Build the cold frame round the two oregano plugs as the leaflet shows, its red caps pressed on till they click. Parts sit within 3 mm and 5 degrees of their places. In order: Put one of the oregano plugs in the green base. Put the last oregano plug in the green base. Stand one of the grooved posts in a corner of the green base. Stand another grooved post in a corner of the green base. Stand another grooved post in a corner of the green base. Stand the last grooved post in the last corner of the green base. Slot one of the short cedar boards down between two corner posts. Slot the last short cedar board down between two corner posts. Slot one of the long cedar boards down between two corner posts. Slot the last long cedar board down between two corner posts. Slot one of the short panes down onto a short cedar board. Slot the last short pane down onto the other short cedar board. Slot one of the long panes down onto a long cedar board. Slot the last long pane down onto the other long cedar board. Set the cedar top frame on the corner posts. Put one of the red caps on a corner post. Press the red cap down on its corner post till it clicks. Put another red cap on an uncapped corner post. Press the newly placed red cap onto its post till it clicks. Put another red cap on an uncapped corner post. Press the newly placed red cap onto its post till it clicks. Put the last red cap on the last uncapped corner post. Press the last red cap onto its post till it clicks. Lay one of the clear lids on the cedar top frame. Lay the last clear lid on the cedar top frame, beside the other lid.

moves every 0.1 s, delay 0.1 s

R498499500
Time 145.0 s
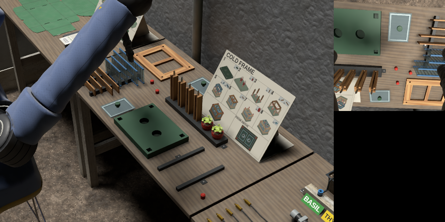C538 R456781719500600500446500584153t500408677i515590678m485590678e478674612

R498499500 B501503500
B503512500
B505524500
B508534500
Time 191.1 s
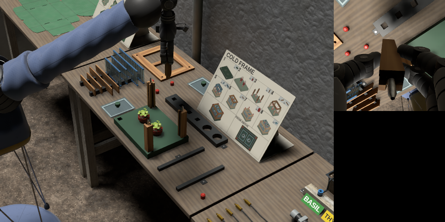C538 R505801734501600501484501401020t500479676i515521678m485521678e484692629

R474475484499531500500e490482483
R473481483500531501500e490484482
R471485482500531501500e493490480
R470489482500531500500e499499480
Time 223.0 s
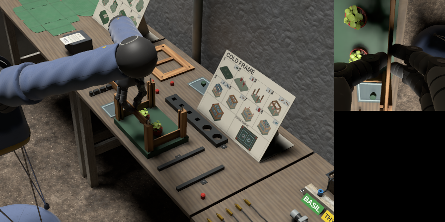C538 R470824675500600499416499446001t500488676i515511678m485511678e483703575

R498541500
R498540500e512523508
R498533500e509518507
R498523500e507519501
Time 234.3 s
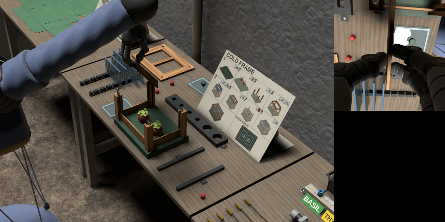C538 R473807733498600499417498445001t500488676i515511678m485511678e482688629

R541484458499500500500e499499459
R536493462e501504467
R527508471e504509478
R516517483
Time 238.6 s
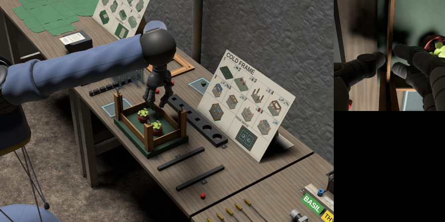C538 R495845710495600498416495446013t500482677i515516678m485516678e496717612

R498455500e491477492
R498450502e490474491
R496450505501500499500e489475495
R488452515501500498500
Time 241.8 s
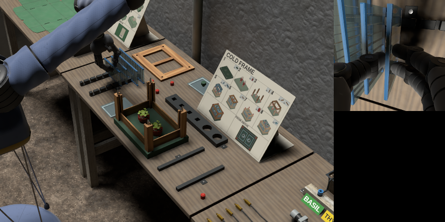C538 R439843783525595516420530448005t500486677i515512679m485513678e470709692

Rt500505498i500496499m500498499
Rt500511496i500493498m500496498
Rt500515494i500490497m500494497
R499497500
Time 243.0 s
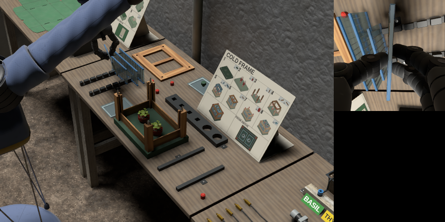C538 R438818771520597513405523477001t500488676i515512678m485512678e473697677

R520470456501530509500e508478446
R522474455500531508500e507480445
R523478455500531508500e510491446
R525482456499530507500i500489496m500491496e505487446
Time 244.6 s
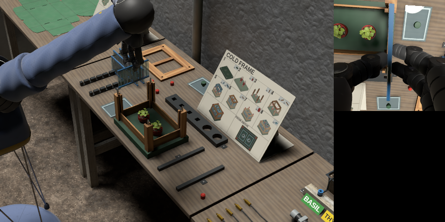C538 R470798712499600500445500584001t500488676i515511678m485512678e479684606

hold
R499506500500502500500
R500512499500504500500
R500515499
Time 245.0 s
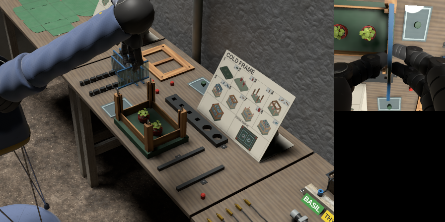C538 R470800711499600500447500585001t500488676i515511678m485512678e480685606

R499514500
R498513501
R498513501
R498521500e507511504
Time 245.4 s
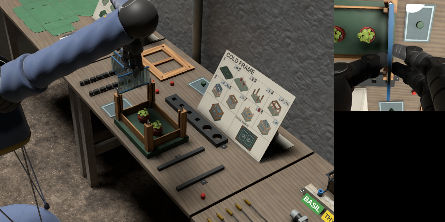C538 R471806711499600500448500585001t500488676i515511678m485512678e482689607

R498529500e509515505
R499534500e512520506
R498535500e512522507
R498528500e510518505
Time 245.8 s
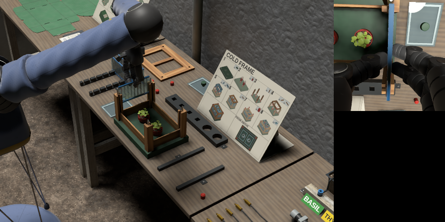C538 R471820711499600499448500585001t500488676i515511678m485512678e486695610

R498518500e507513502
R498508500
hold
hold
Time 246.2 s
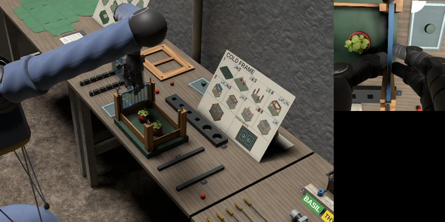C538 R470827711499600500448500585001t500488676i515511678m485512678e489700613

hold
Rt500504498i500494497m500495498
Rt500501500i500499500m500499500
Rt500498500i500502500m500502500
Rt500497500i500503500m500503500
Rt500496500i500504500m500504500
R499496500t500495500i500505500m500505500
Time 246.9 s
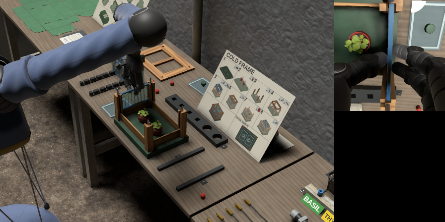C538 R470827711499600500448500585006t500485676i515513678m485515678e489700612

R499486500m500503500
R498474501
R497461504500496499500e489480494
R495456511501491498500e486475500
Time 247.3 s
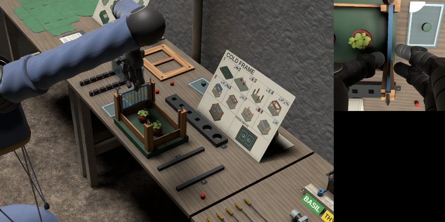C538 R470820711499600500447500585015t500481677i515518679m485518678e487697611

R489468530501483497500e489479522
R483488548501476496500e492486545
R481503556502472494500e493492555
R481508555502469494500e493496553
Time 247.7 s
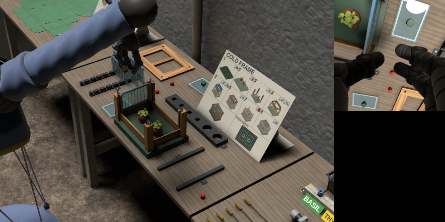C538 R465809727504600502425502566015t500481677i515518679m485518678e482687621

R481509550502468494500e492498550
R482510548501469493500e491499548
R483509547501469492500e488499549
R482510548500469492500e486500548
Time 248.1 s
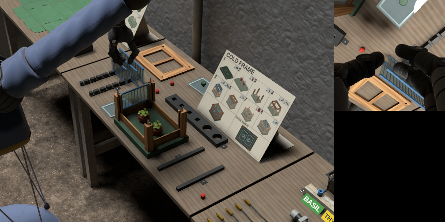C538 R458814749512599507404510525015t500481677i515518679m485518678e477685645

R482512549500469492500e484501549
R482514550499469491500e482503550
R482516550499470491500e480505552
R482519549498472491500e479508551
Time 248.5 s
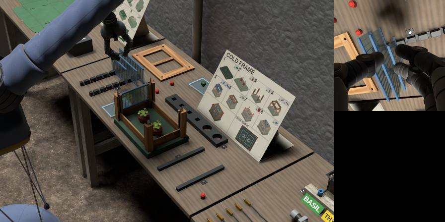C538 R451820771519597512405522478015t500481677i515518679m485518678e469684667

R485521541499478493500e482512544
R489523531499483495500
R494521518500489496500
R497517507500495498500
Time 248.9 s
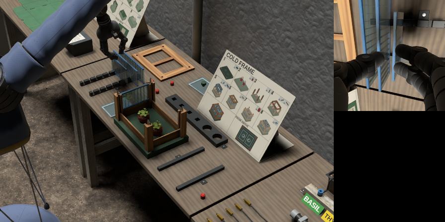C538 R446829787524596515418528450015t500481677i515518679m485518678e460688687

R498509501
hold
hold
R499499500
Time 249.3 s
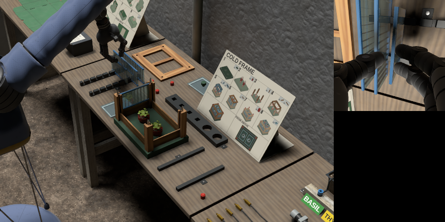C538 R445833788525596516420529448015t500481677i515518679m485518678e460691690

hold
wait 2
R499500500
hold
hold
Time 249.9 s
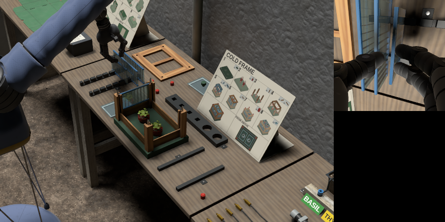C538 R446833788525596516420529448015t500481677i515518679m485518678e460691690

hold
R498510500500500499500
R498521500500499499500t500504500i500495500m500495500
R498524500t500505500i500494500m500494500e503515510
R499519500t500505500i500494500
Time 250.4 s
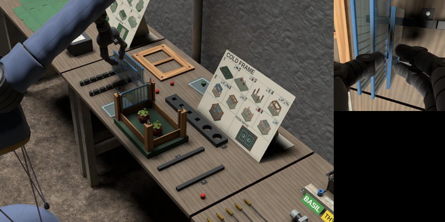C538 R445838788525595516420530447014t500482677i515517679m485517678e461694692

R499510499t500505500i500494499m500494499
Rt500500499i500498500m500494500
Rt500504498i500496498m500497498
Rt500509496i500493497m500494497
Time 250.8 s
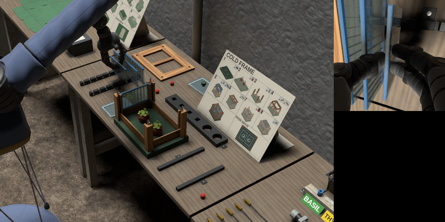C538 R445843788525595516420530447005t500485677i515512679m485512679e461697694

R499499501t500513495i500491496m500493496
hold
Rm500492497
hold
R498493500
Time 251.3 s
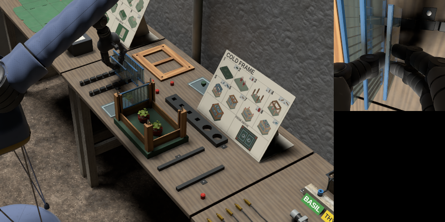C538 R445843788525595516420530447003t500486676i515511678m485511678e461697694

R498482500
R497470495500503500500
R495461486501507502500e500478479
R496457476502510503500e504475468
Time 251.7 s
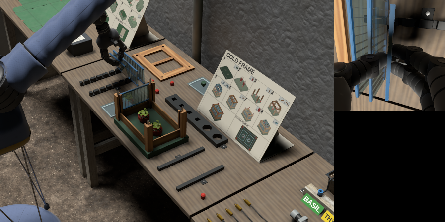C538 R445836787525595516419530449001t500488676i515511678m485512678e461693691

R503456464501512504500e510476456
R510460456501514505500e515480448
R515465452501516506500e518485443
R519471450501517506500e518490441
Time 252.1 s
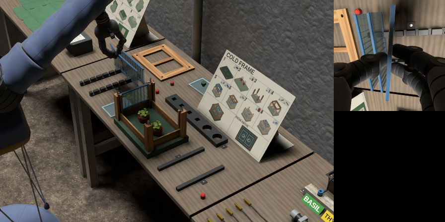C538 R446818772522596515410526465001t500488676i515511678m485512678e464681672

R522475449501518506500e517493440
R524477448500519506500e516496439
R525479447500520506500i500491496m500491496e515500439
R526482447500521505500e512503439
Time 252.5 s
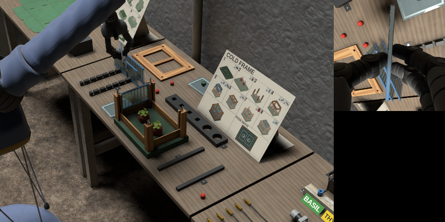C538 R456807750517598512402519491001t500488676i515511678m485512678e471677645

R527483447500521505500e510505439
R527485447499521506500e507506440
R528484447499521506500e504507441
R528485446499521505500e502508443
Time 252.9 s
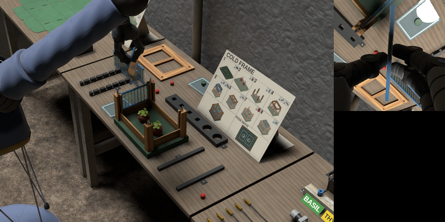C538 R468799726512599509403510522001t500488676i515511678m485511678e475678617

R527484447498521504500e500509445
R527485446498521504500e497510448
R528486447498520504500e495511449
R528488446498519504500e495512452
